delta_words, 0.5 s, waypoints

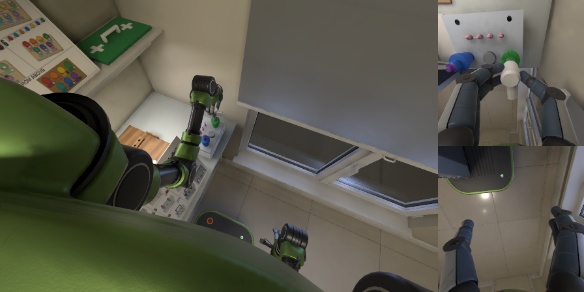R 250 922 -48, 5 99 10, 42 -11 90, 126, tips 0 -75 146, 12 74 147, -12 74 147. L -21 693 577, 0 100 0, 52 0 85, 23, tips 0 21 146, 12 -19 147, -12 -19 146. Base. Head 25 62. Camera 915, 0 88 47, 100 0 0

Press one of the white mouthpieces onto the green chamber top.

R right 0i500500500m500500500 L down 14 near 1 cw 1 tipright 1 close 15t500493498i500505499m500506498 E500500
